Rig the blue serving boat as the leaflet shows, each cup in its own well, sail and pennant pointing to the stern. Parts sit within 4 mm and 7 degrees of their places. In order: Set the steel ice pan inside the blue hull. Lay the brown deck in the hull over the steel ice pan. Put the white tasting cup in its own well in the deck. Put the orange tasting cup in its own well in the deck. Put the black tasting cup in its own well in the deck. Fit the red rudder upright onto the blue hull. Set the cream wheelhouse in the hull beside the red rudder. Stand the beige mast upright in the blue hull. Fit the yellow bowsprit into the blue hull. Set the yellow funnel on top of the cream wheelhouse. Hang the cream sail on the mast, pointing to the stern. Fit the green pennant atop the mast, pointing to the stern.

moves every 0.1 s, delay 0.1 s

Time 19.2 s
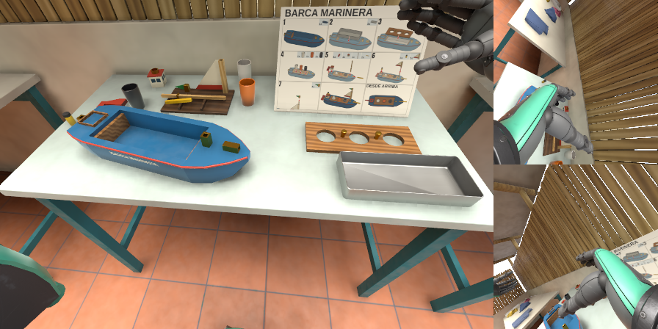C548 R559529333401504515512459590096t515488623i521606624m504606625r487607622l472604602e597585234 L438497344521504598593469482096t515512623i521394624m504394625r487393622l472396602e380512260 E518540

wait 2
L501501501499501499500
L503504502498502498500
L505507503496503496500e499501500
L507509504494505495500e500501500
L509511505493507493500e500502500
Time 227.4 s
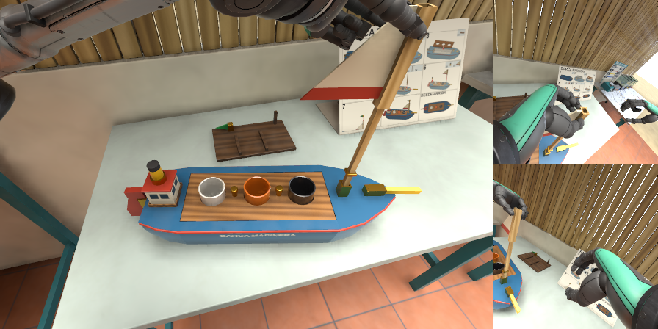C546 R618530324452584527459451577035t515522624i524572625m506572626r490540566l478539559e627546228 L545525322589546498500497400012t515468624i524440625m506440625r490457556l478458551e422529302 E509537

L500530500
L500530499e495515499
L500530499e495514498
L499530500e496515498
L499529500e497516498
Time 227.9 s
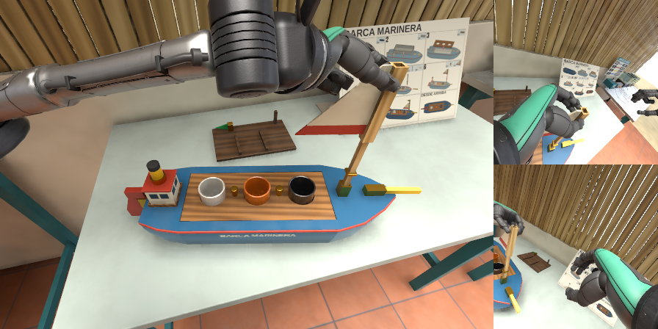C546 R618530324452584527459451577035t515522624i524572625m506572626r490540566l478539559e627546228 L545539322589546498500497400012t515468624i524440625m506440625r490457556l478458551e420535301 E509537

L500530500e497517498
L500529500e498516497
L500525499e498514497
L500520499e499511498
L500511500
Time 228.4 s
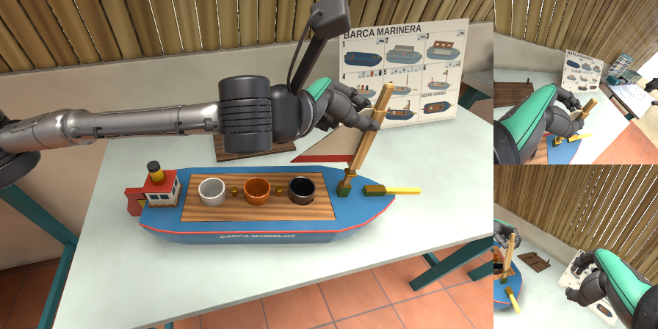C546 R618531324452584527459451577035t515522624i524572625m506572626r490540566l478539559e627546228 L545555322589546498500497400012t515468624i524440625m506440625r490457556l478458551e419545300 E509537

Lm500505498
hold
Lt501487496m500506498
Lt501485495i498507497
Lt501484494i498508497m499508497
Lt501484495
Lt501484495
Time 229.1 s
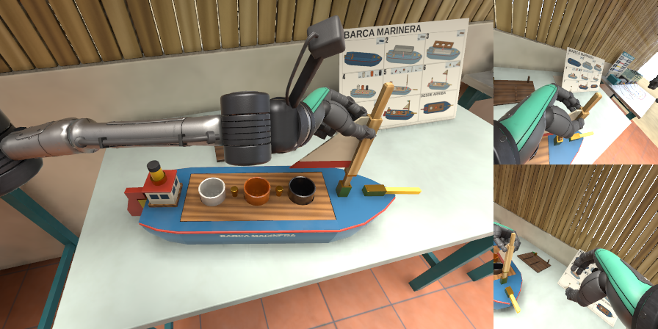C546 R618531324452584527459451577035t515522624i524572625m506572626r490540566l478539559e627546228 L545556322589545498500497400012t516467624i523440625m506440625r490457556l478458551e419545300 E509537

Lt501487496i499507498m500506497
Lt500495499i500502499m500502499
Lt500501500i500499500m500499500
Lt500501500i500499500m500499500
Lt500502500i500498500m500498500
Lt500502500i500497500m500498500
Lt500506500i500494500m500493500r500501501l500501501
Lt500507500i500492500m500491500r500500503
Li500493500r500502506l501502505
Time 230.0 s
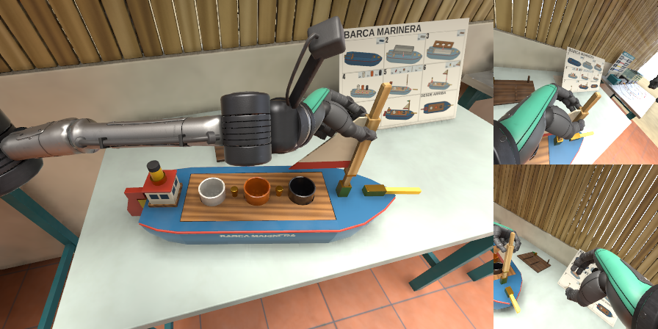C546 R618531324452584527459451577035t515522624i524572625m506572626r490540566l478539559e627546228 L545557322589546498500496400020t516472624i523436625m506436625r490457556l478459551e419545300 E509537

Lr500501504l501501504
hold
Lr500502503l501501503
Lr500502503
Lr500501503
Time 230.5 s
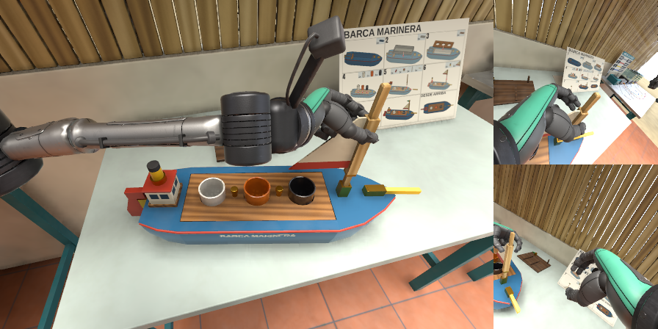C546 R618531324452584527459451577035t515522624i524572625m506572626r490540566l478539559e627546228 L545557322589546498500496400033t515477624i523429625m506429625r490460564l479461557e419545300 E509537

Lr500500502l500500502
hold
L499499500
L496494500
L493487500501500500500
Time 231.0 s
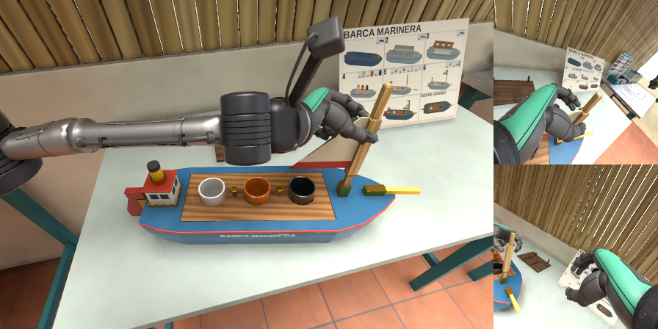C546 R618531324452584527459451577035t515522624i524572625m506572626r490540566l478539559e627546228 L545556322589546498500496400033t515477624i523429625m506429625r490460565l479461559e419545300 E509537

L490482500
L488481500
L489484500
L492487500
L496493500
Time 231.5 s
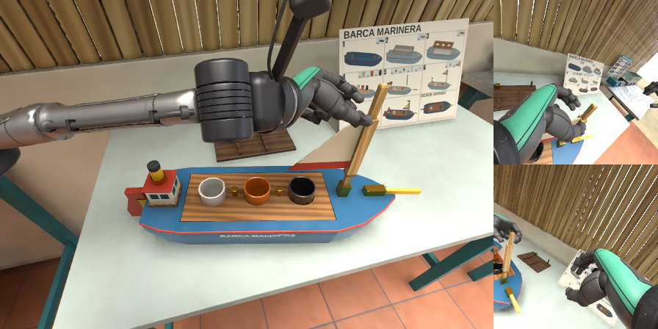C546 R618530324452583527459451577035t515522624i524572625m506572626r490540566l478539559e627546228 L540548322589546499500497400033t515477624i523429625m506429625r490460566l479461559e415541299 E509537

hold
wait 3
Lt499501501i500498501
Lt499509502i499489502m499508496
Lt499521502i496480502m499524477
Lt500529499i495472499m499525462
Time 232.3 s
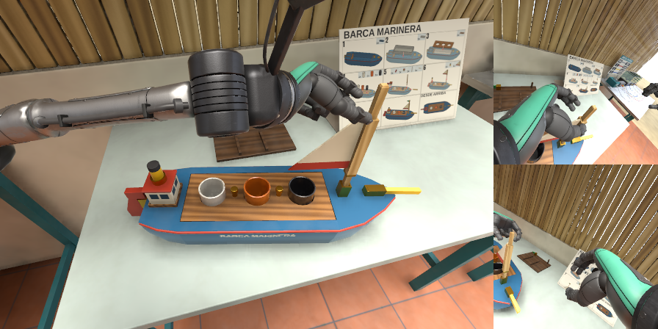C546 R618531324452584527459451577035t515522624i524572625m506572626r490540566l478539559e627546228 L539547322589546499500497400039t515482625i523422627m505434623r490460566l479461559e414540298 E509537

L500499500t501526497i495476497m502516461
Li495486497m502505475
Li497495498m500502489
Lm500501493
hold
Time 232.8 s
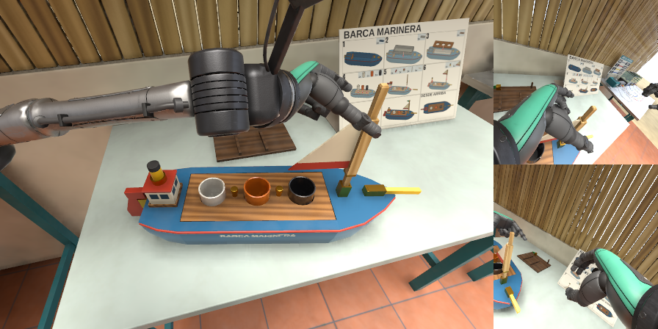C546 R618531324452584527459451577035t515522624i524572625m506572626r490540566l478539559e627546228 L539547322589546499500497400070t515511623i516395624m506456578r490460566l479461559e414540298 E509537

hold
L490500503500500501500t500491501i500510501e492494496
L479499506499499503500t500485501i500516501
L466499511499498506500t500485501i500516501
L458498513500498508500t500488500i500513500
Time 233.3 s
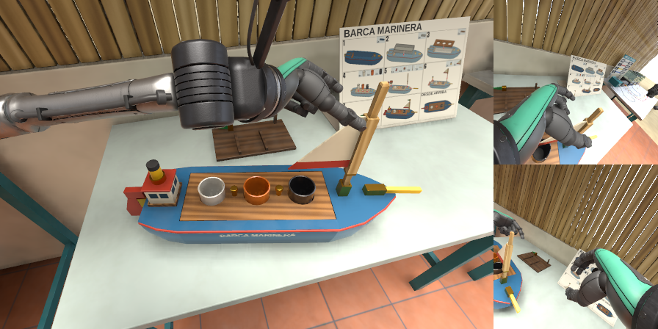C546 R618530324452584527459451577035t515522624i524572625m506572626r490540566l478539559e627546228 L534547324588548499501496400054t515501624i516408625m506456575r490460566l479461559e410538296 E509537

L453498516500498509500t499488500i499514500e466486475
L451498519499498509500t499486500i499513500e468486473
L452498524499498510500t500488500i500505500
L454499529499497510500t500492500i500505500
L458499534499497510500t501497499i501507499m500500499r500499500
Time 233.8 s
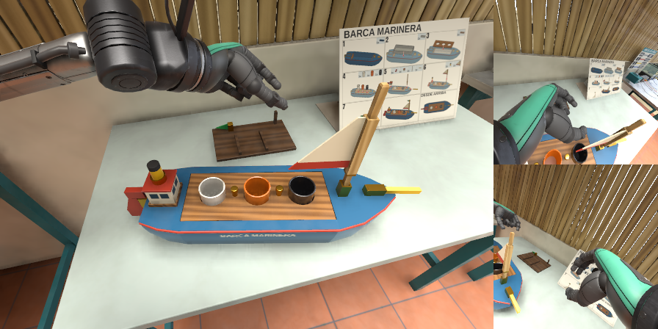C546 R618530324452583528459451577035t515522624i524572625m506572626r490540566l478539559e627546228 L507547336578563502506496400026t515482624i515424625m506457574r490460566l479461559e392532282 E509537

L462499537499498509500t500502500i500502500m501500500
L465499540500498509500t500499500i500502500m501500500
L468501543500497509500t501488498i501510498m500500498r500500499l500499499
L472508544500497509500t500498500i500499500m499500500r500500501l500500501e506496507
L476516544499497509500l500500501
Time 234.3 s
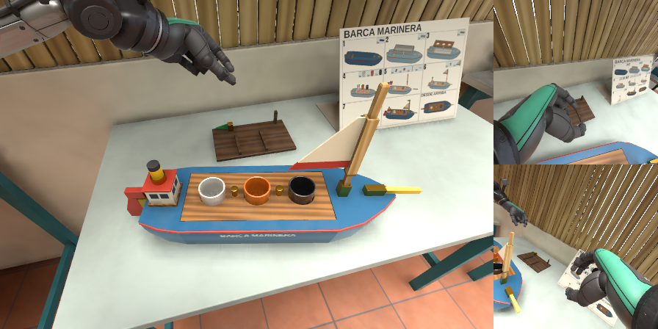C546 R618530324452584528459451577035t515522624i524572625m506572626r490540566l478539559e627546228 L490548355568573504510496401016t516476624i516433624m507457573r490460565l479461559e391531281 E509537

L482525542500497509500r500500501
L488533539500497509500m500500501
L494540535500497508500
L498544532500497507500
L500546530500498507500
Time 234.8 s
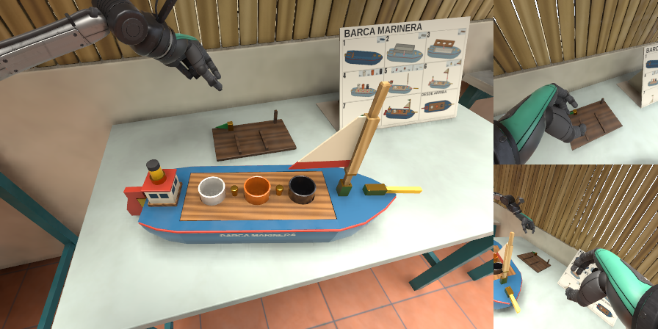C546 R618530324452584527459451577035t515522624i524572625m506572626r490540566l478539559e627546228 L482566376555584505515496401023t515480624i515426625m506457574r490460566l478461560e399534289 E509537

L500546530500498507500e522509516
L500546530500497507500
L501545530501497507500
L501543528501498507500
L501538525500498506500
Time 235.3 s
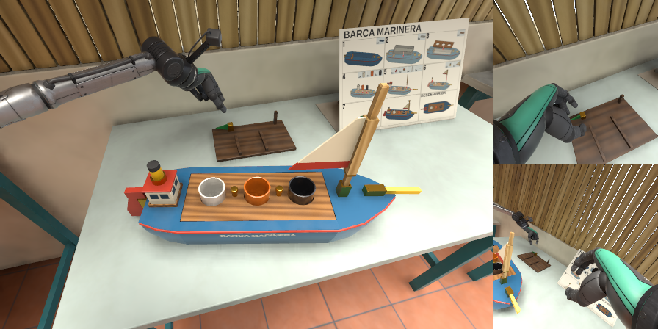C546 R618530324452584528459451577035t515522624i524572625m506572626r490540566l478539559e627546228 L481588390545589506518498402023t515480624i515426625m506457574r490460566l478461560e409539296 E509537

L501529519500498504500
L501520512501498503500
L501510506501499502500
hold
hold
